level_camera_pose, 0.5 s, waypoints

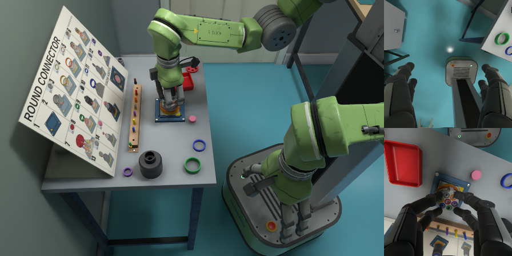R -42 688 605, 0 100 1, 40 1 -92, 20, tips 19 -17 145, 18 19 146, -18 19 145, -18 -20 146. L 186 573 235, 0 100 0, -40 0 92, 126, tips 18 74 147, 18 -74 147, -18 -74 147, -18 74 147. Base. Camera 749, 3 81 58, 100 -4 0
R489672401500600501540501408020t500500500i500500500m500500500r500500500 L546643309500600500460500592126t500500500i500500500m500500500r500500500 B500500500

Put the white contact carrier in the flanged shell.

R490672401500600501540501408109t500446503i500551502m500551502r500450502
